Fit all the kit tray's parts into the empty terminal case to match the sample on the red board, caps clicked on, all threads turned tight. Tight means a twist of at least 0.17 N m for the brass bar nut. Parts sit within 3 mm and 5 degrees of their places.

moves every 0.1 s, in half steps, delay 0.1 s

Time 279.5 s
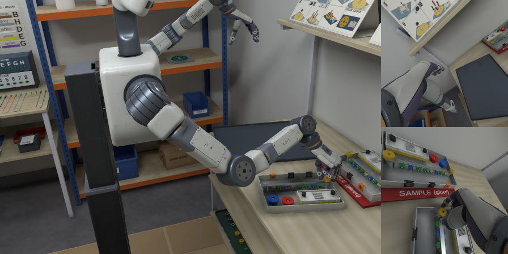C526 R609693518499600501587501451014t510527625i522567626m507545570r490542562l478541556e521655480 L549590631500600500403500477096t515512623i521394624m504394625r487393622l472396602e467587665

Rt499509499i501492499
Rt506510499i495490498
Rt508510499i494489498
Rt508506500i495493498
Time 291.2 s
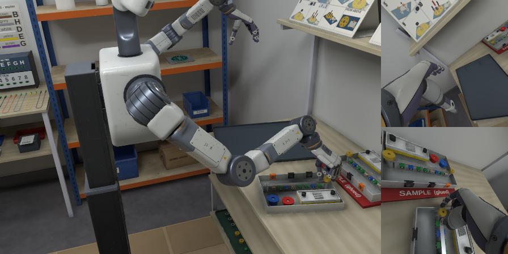C526 R610693518499600501587501451011t504529625i528565626m507545570r490542562l478541556e521655480 L549590631500600500403500477096t515512623i521394624m504394625r487393622l472396602e467587665

Rt503510499i497490498
Rt508510499i494489498
Rt509507500i495493499
Rt509506499i495493498
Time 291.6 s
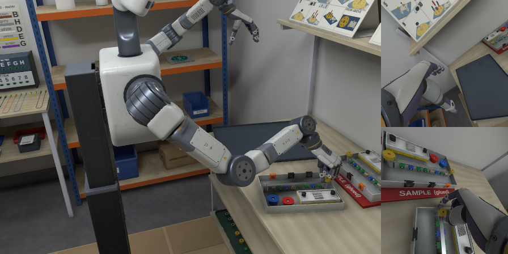C526 R610693518499600501587501451001t502535624i529558625m507545570r490542562l478541556e521655480 L549590631500600500403500477096t515512623i521394624m504394625r487393622l472396602e467587665

Rt509506499i495494497
Rt510506498i495494497
Rt511506498i494494497
Rt512507498i494493497
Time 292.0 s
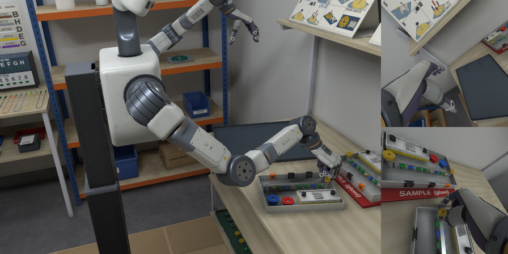C526 R610693518499600501587501451004t504534624i526560626m507545570r490542562l478541556e521655480 L549590631500600500403500477096t515512623i521394624m504394625r487393622l472396602e467587665

Rt512508497i494492497
Rt511509497i495491497
hold
Rt505500500i497501500
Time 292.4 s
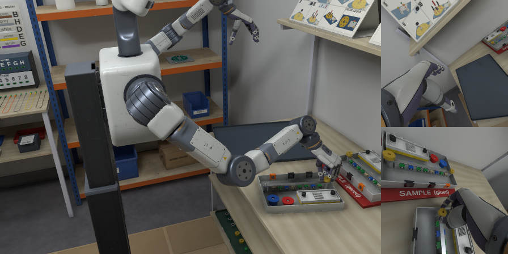C526 R610693518499600501587501451009t513530624i518563626m507545570r490542562l478541556e521655480 L549590631500600500403500477096t515512623i521394624m504394625r487393622l472396602e467587665

Rt503497500i498504500
Rt502496500i498505500
Rt497497500i502503500
Rt490500500i508500500
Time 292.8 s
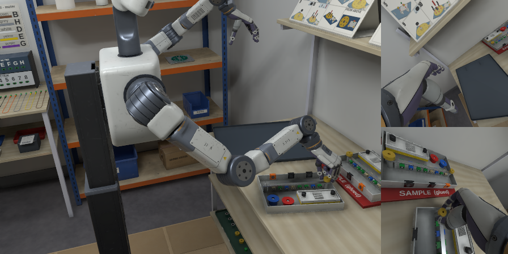C526 R610693518499600501587501451013t517527624i515567626m507545570r490542562l478541556e521655480 L548590631500600500403500477096t515512623i521394624m504394625r487393622l472396602e467587665

Rt485504500i514496500
Rt485507500i514493500
Rt492508499i507492499
Rt501509499i500491498
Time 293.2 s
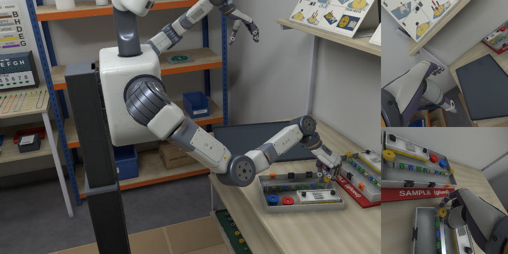C526 R610693518499600501587501451011t503529625i528565626m507545570r490542562l478541556e521655480 L549590631500600500403500477096t515512623i521394624m504394625r487393622l472396602e467587665

Rt507511499i494490498
Rt508510499i494490498
Rt509506499i496493498
Rt509506499i496494497
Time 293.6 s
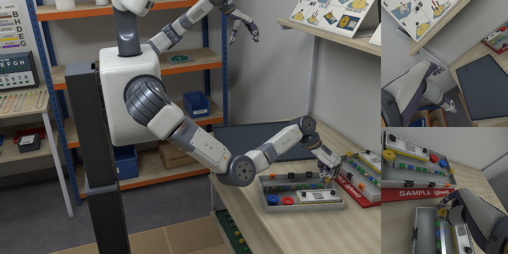C526 R610693518499600501587501451001t502535624i528558626m507545570r490542562l478541556e521655480 L548590631500600500403500477096t515512623i521394624m504394625r487393622l472396602e467587665

Rt510506499i495494497
Rt511506498i494494497
Rt511506498i493494497
Rt512507497i493493497
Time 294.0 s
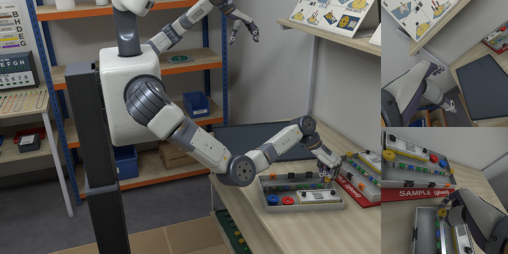C526 R610693518499600501587501451004t505533624i525561626m507545570r490542562l478541556e521655480 L549590631500600500403500477096t515512623i521394624m504394625r487393622l472396602e467587665

Rt511509497i494492497
Rt510510497
Rt508511497
Rt504499500i498502500
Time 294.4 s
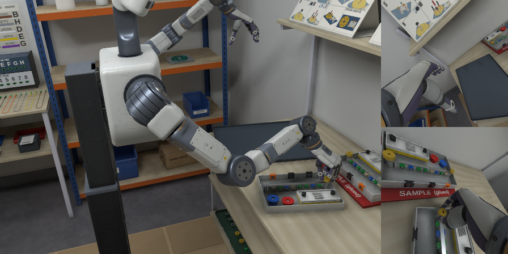C526 R610693518499600501587501451009t515530624i516564625m507545570r490542562l478541556e521655480 L549590631500600500403500477096t515512623i521394624m504394625r487393622l472396602e467587665

Rt502496500i498505500
Rt500496500i500504500
Rt493498500i506502500
Rt487502500i512498500
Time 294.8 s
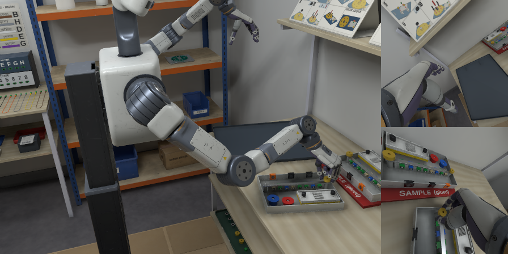C526 R610693518499600501587501451014t517527624i515567625m507545570r490542562l478541556e521655480 L549590631500600500403500477096t515512623i521394624m504394625r487393622l472396602e467587665

Rt484506500i514494500
Rt489508500i510493500
Rt497509499i503492499
Rt505510499i496490498
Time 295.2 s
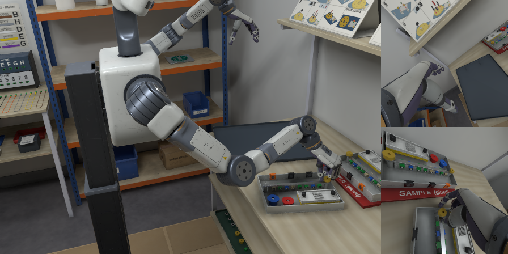C526 R610693518499600501587501451006t500532625i531562626m507545570r490542562l478541556e521655480 L549590631500600500403500477096t515512623i521394624m504394625r487393622l472396602e467587665

Rt508510499i494489498
Rt509506500i495493499
Rt509506499i496493498
Rt509506499i495494497
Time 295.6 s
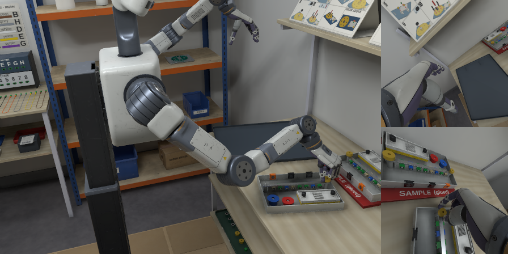C526 R610693518499600501587501451002t503535625i528559626m507545570r490542562l478541556e521655480 L548590631500600500403500477096t515512623i521394624m504394625r487393622l472396602e467587665

Rt510506498i494494497
Rt511506498i493494497
Rt512507497i494493497
Rt512509497i495492497
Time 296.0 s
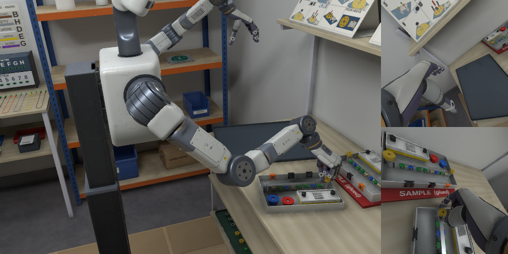C526 R610693518499600501587501451006t506532624i523562626m507545570r490542562l478541556e521655480 L549590631500600500403500477096t515512623i521394624m504394625r487393622l472396602e467587665

Rt511510497i496491497
hold
Rt504500500i497501500
Rt502497500i498504500
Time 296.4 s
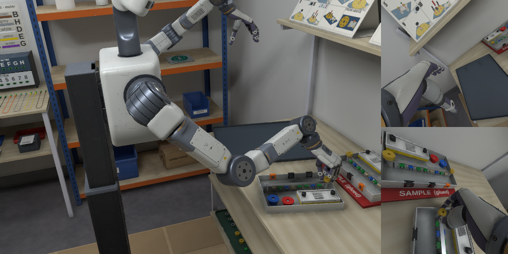C526 R610693518499600501587501451009t515530625i517564626m507545570r490542562l478541556e521655480 L549590631500600500403500477096t515512623i521394624m504394625r487393622l472396602e467587665

Rt501496500
Rt496497500i503503500
Rt490500500i510500500
Rt485505500i514496500
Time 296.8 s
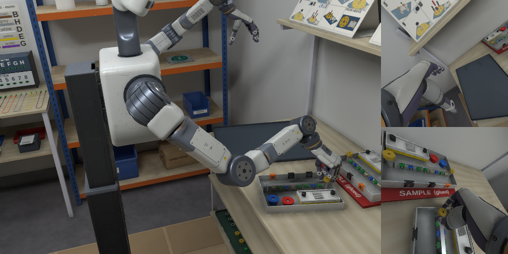C526 R610693518499600501587501451015t516526625i515567626m507545570r490542562l478541556e521655480 L549590631500600500403500477096t515512623i521394624m504394625r487393622l472396602e467587665

Rt486507500i513493500
Rt494508499i506492499
Rt502510499i499491498
Rt508511499i494489498
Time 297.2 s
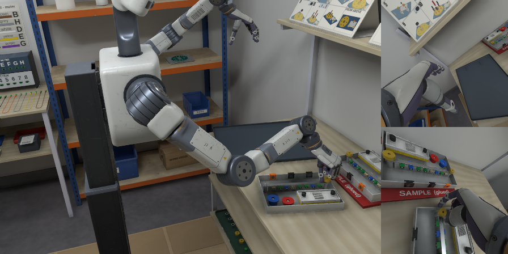C526 R610693518499600501587501451004t501533624i531560625m507545570r490542562l478541556e521655480 L549590631500600500403500477096t515512623i521394624m504394625r487393622l472396602e467587665

Rt509507499
Rt509506499i495493498
R500502500t509506499i495494497
Rt510506499i495494497
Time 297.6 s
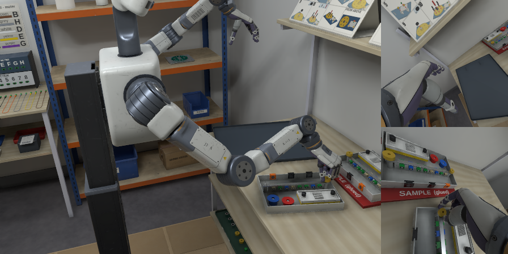C526 R610693518499600501587501451002t503535624i528559626m507545570r490542562l478541556e521655480 L548590631500600500403500477096t515512623i521394624m504394625r487393622l472396602e467587665

Rt511506498i494494497
Rt512507498i494493497
Rt512508497i494493497
Rt511509497i495491497
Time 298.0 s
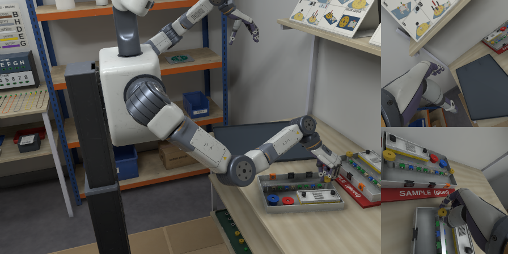C526 R610693518499600501587501451007t508532624i523562626m507545570r490542562l478541556e521655480 L548590631500600500403500477096t515512623i521394624m504394625r487393622l472396602e467587665

Ri496491497
Rt505500500i496500500
Rt503498500i498503500
Rt502496500i499504500
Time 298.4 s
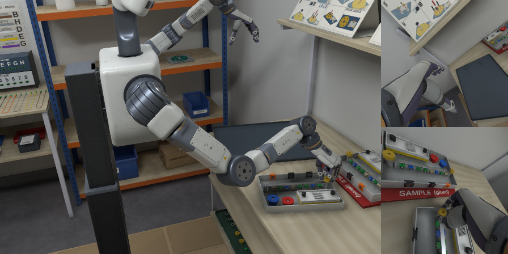C526 R610693518499600501587501451010t516530624i516564626m507545570r490542562l478541556e521655480 L549590631500600500403500477096t515512623i521394624m504394625r487393622l472396602e467587665

Rt498497500i501503500
Rt492499500i507501500
Rt486503500i513497500
Rt485507500i515494500
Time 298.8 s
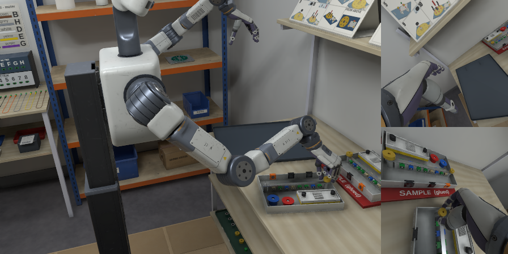C526 R609693518499600501587501451015t512526625i519568626m507545570r490542562l478541556e521655480 L549590631500600500403500477096t515512623i521394624m504394625r487393622l472396602e467587665

Rt490508499i509493499
Rt499509499i501492499
Rt506510499i495490498
Rt509510499i494489498
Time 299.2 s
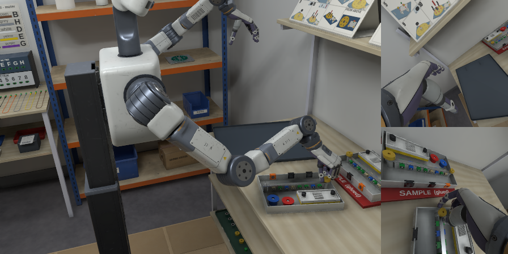C526 R609693518499600501587501451002t501535624i530559625m507545570r490542562l478541556e521655480 L549590631500600500403500477096t515512623i521394624m504394625r487393622l472396602e467587665

Rt509506500i495493498
Rt509506499
Rt510506499i495494497
Rt510506498i494494497
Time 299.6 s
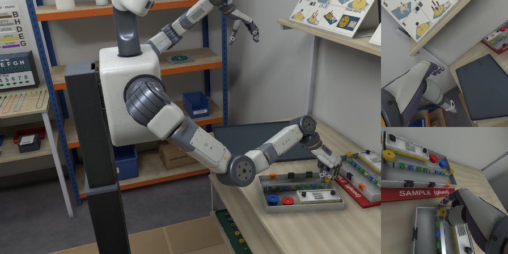C526 R610693518499600501587501451002t504535624i527559626m507545570r490542562l478541556e521655480 L548590631500600500403500477096t515512623i521394624m504394625r487393622l472396602e467587665

Rt511506498i493494497
Rt512507497i493493497
Rt511509497i494492497
Rt510510497i496491497
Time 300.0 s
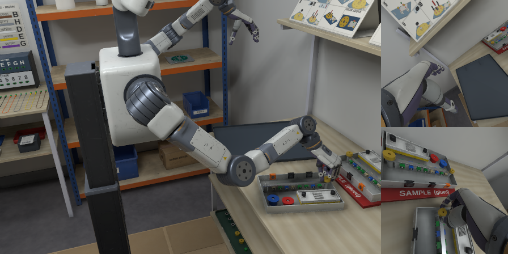C526 R610693518499600501587501451008t509531624i521563626m507545570r490542562l478541556e521655480 L549590631500600500403500477096t515512623i521394624m504394625r487393622l472396602e467587665

Rt508511497
Rt504499500i498501500
Rt503496500i499504500
Rt501496500i500504500
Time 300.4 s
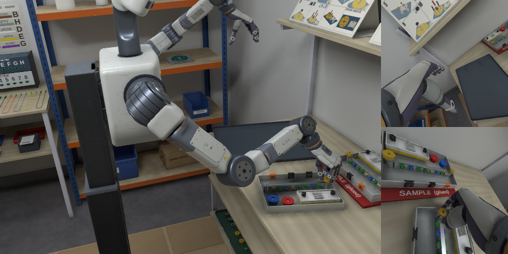C526 R610693518499600501587501451011t516529625i515565626m507545570r490542562l478541556e521655480 L549590631500600500403500477096t515512623i521394624m504394625r487393622l472396602e467587665

Rt495497500i505503500
Rt488501500i511499500
Rt484506500i514495500
Rt487508500i511492500
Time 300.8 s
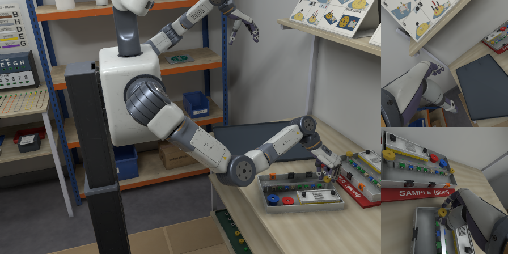C526 R610693518499600501587501451015t512526625i520568626m507545570r490542562l478541556e521655480 L549590631500600500403500477096t515512623i521394624m504394625r487393622l472396602e467587665

Rt495509499i504492499
Rt504510499i498490498
Rt508511498i494490497
Rt509506499i495493498
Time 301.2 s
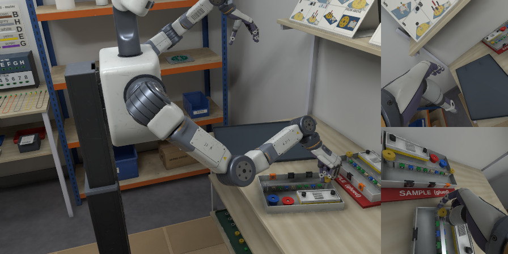C526 R610693518499600501587501451002t501535624i530559625m507545570r490542562l478541556e521655480 L549590631500600500403500477096t515512623i521394624m504394625r487393622l472396602e467587665

Rt509506499
Rt509506499i495493498
Rt510506499i494494498
Rt511506498i493494497
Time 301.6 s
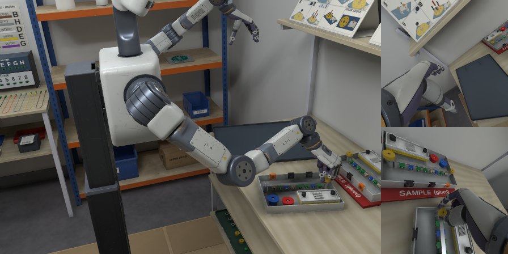C526 R610693518499600501587501451002t504535624i527559626m507545570r490542562l478541556e521655480 L549590631500600500403500477096t515512623i521394624m504394625r487393622l472396602e467587665

Rt512507498i494493497
Rt512508497i494492497
Rt511510497i495491497
hold
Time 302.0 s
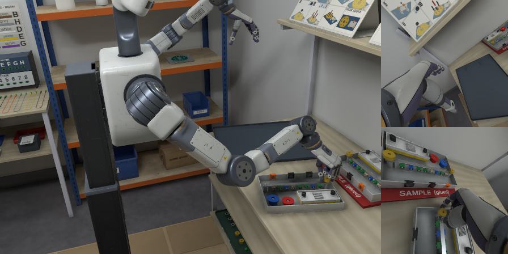C526 R610693518499600501587501451008t510531625i520563626m507545570r490542562l478541556e521655480 L549590631500600500403500477096t515512623i521394624m504394625r487393622l472396602e467587665

Rt504500500i497500500
Rt503497500i499503500
Rt502496500i499504500
Rt498497500i503503500
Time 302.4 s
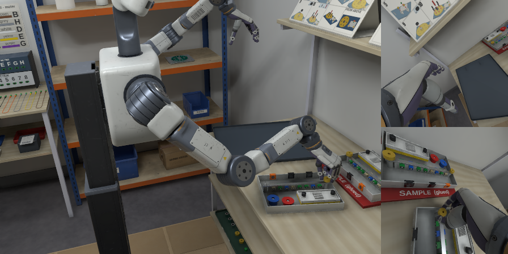C526 R610693518499600501587501451011t516529625i515565626m507545570r490542562l478541556e521655480 L549590631500600500403500477096t515512623i521394624m504394625r487393622l472396602e467587665

Rt490500500i508501500
Rt485504500i514496500
Rt485507500i514493500
Rt492508499i508492499
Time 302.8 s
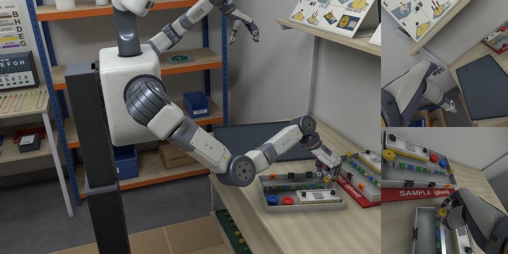C526 R610693518499600501587501451014t508527625i523567626m507545570r490542562l478541556e521655480 L549590631500600500403500477096t515512623i521394624m504394625r487393622l472396602e467587665

Rt501509499i500491498
Rt507511499i494490498
Rt508510499i494491498
Rt509506499i495493498
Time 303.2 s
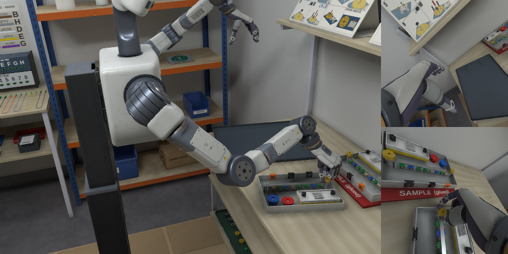C526 R610693518499600501587501451001t502535624i529558625m507545570r490542562l478541556e521655480 L549590631500600500403500477096t515512623i521394624m504394625r487393622l472396602e467587665

Rt509506499i495494497
Rt510506498i495494497
Rt511506498i494494497
Rt512507498i494493497
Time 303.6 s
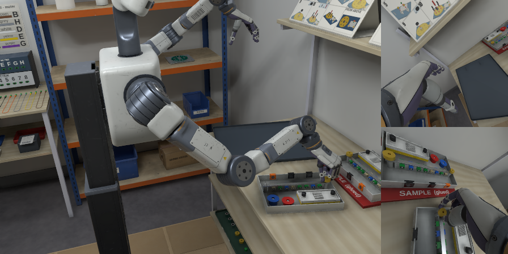C526 R610693518499600501587501451003t504534624i526560625m507545570r490542562l478541556e521655480 L549590631500600500403500477096t515512623i521394624m504394625r487393622l472396602e467587665

Rt512508497i494493497
Rt511509497i494492497
Rt510510497
hold
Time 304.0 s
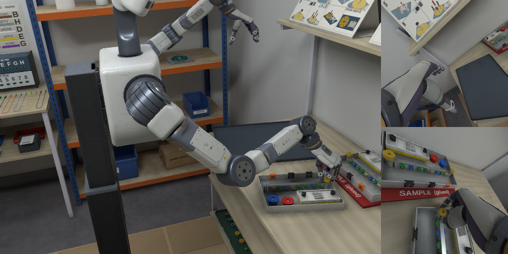C526 R610693518499600501587501451009t512530624i519564626m507545570r490542562l478541556e521655480 L549590631500600500403500477096t515512623i521394624m504394625r487393622l472396602e467587665

Rt503498500i498502500
Rt502496500i498505500
Rt499496500i500504500
Rt493498500i506502500
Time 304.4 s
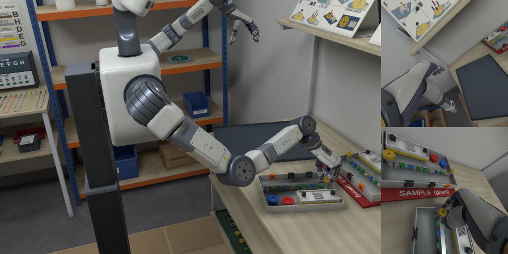C526 R610693518499600501587501451012t517528624i515566625m507545570r490542562l478541556e521655480 L549590631500600500403500477096t515512623i521394624m504394625r487393622l472396602e467587665

Rt487502500i512498500
Rt484506500i514494500
Rt489508500i510492500
Rt497509499i503492499
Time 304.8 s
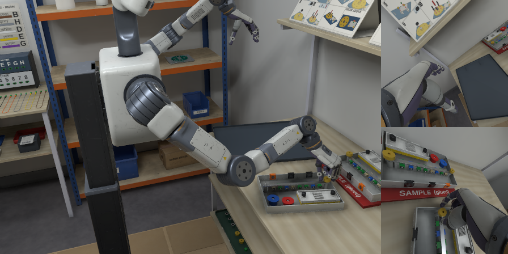C526 R610693518499600501587501451012t505528625i526566626m507545570r490542562l478541556e521655480 L549590631500600500403500477096t515512623i521394624m504394625r487393622l472396602e467587665

Rt505510499i496490498
Rt508510499i494490498
Rt509506499i495493498
Rt509506499
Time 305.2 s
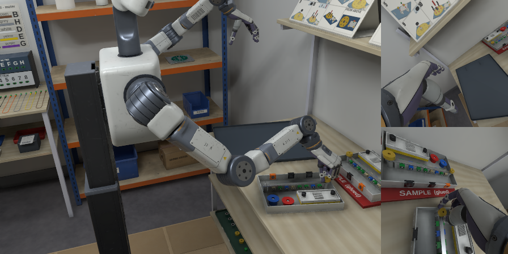C526 R610693518499600501587501451001t502535624i528559626m507545570r490542562l478541556e521655480 L549590631500600500403500477096t515512623i521394624m504394625r487393622l472396602e467587665

Rt509506499i495494497
Rt510506498i494494497
Rt511506498i493494497
Rt512507497i494493497
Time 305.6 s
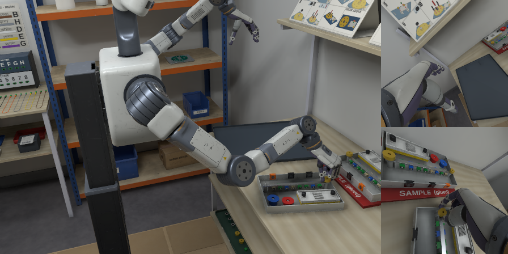C526 R610693518499600501587501451004t504534624i525561626m507545570r490542562l478541556e521655480 L549590631500600500403500477096t515512623i521394624m504394625r487393622l472396602e467587665

Rt512508497i495492497
Rt510510497i495491497
Rt509511497
Rt504500500i497501500
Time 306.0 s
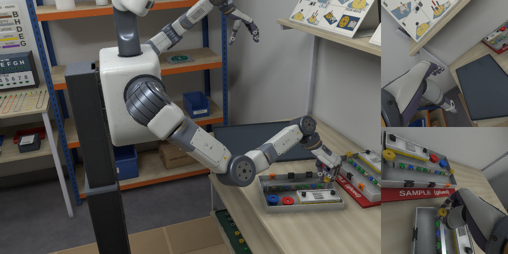C526 R610693518499600501587501451009t513530624i518564625m507545570r490542562l478541556e521655480 L549590631500600500403500477096t515512623i521394624m504394625r487393622l472396602e467587665

Rt502497500i499504500
Rt501496500i500504500
Rt496497500i504503500
Rt489500500i510500500
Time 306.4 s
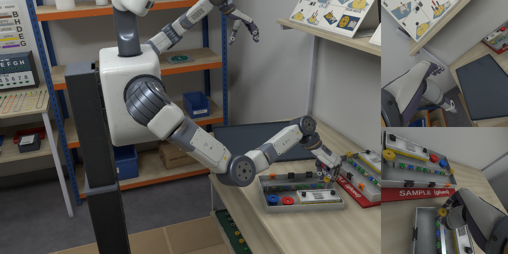C526 R609693518499600501587501451013t517527624i515567625m507545570r490542562l478541556e521655480 L548590631500600500403500477096t515512623i521394624m504394625r487393622l472396602e467587665

Rt484505500i514495500
Rt486507500i513493500
Rt494508500i506492500
Rt503510499i499491498
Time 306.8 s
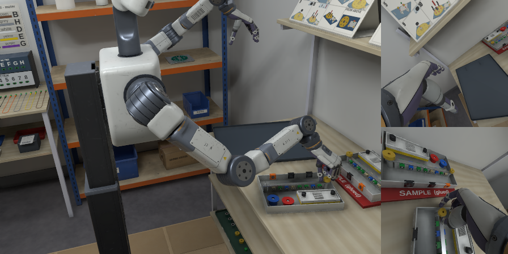C526 R610693518499600501587501451008t501531625i531563626m507545570r490542562l478541556e521655480 L549590631500600500403500477096t515512623i521394624m504394625r487393622l472396602e467587665

Rt508511499i494489498
Rt509507499i494492498
hold
Rt509506499i495494497
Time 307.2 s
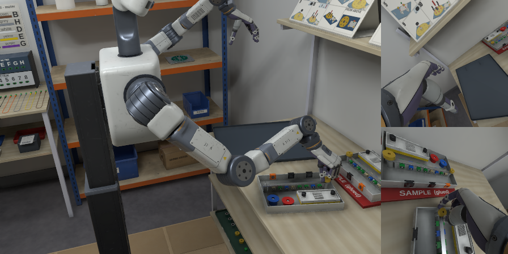C526 R609693518499600501587501451002t503535624i528559626m507545570r490542562l478541556e521655480 L548590631500600500403500477096t515512623i521394624m504394625r487393622l472396602e467587665

Rt510506499i495494497
Rt511506498i494494497
Rt512507497i494493497
Rt512508497i494492497
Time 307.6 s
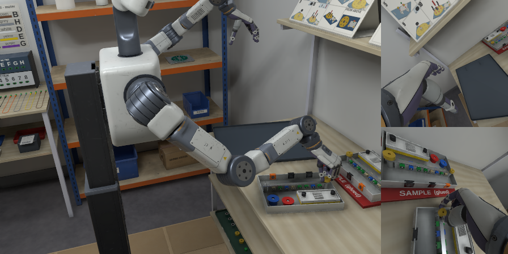C526 R610693518499600501587501451005t506533625i525561626m507545570r490542562l478541556e521655480 L549590631500600500403500477096t515512623i521394624m504394625r487393622l472396602e467587665

Rt511509497i494491497
Rt509510497
Rt505500500i496500500
Rt503498500i498503500
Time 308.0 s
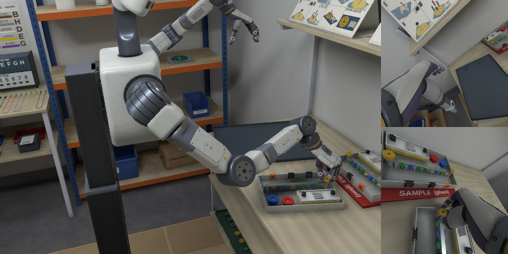C526 R610693518499600501587501451009t515530624i516564626m507545570r490542562l478541556e521655480 L549590631500600500403500477096t515512623i521394624m504394625r487393622l472396602e467587665

Rt502496500i499505500
Rt498497500i501503500
Rt492499500i508501500
Rt486503500i513497500
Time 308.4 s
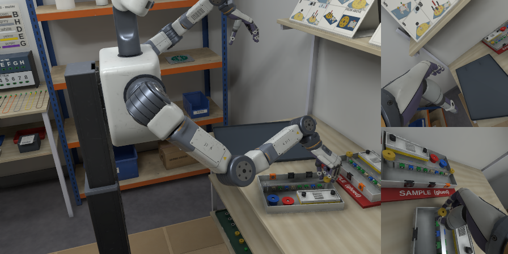C526 R610693518499600501587501451015t517526624i515568626m507545570r490542562l478541556e521655480 L548590631500600500403500477096t515512623i521394624m504394625r487393622l472396602e467587665

Rt485507500i515494500
Rt491508499i509493499
Rt499509499i501491498
Rt506510499i495490498
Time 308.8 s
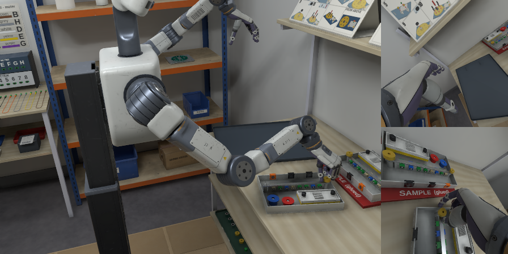C526 R610693518499600501587501451007t501531625i531563626m507545570r490542562l478541556e521655480 L549590631500600500403500477096t515512623i521394624m504394625r487393622l472396602e467587665

Rt508510499i494490498
Rt508507500i495493499
R500502500t508506499i495493498
Rt509506499i495494497
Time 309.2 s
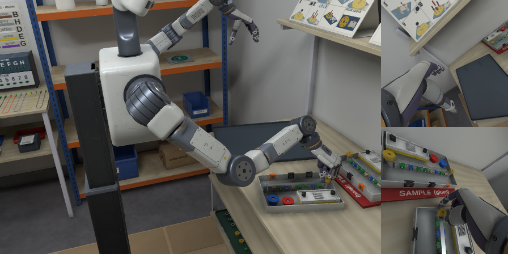C526 R609693518499600501587501451002t503535624i528559626m507545570r490542562l478541556e521655480 L548590631500600500403500477096t515512623i521394624m504394625r487393622l472396602e467587665

Rt510506498i494494497
Rt512506498i494494497
Rt512507497i493493497
Rt512508497i494492497
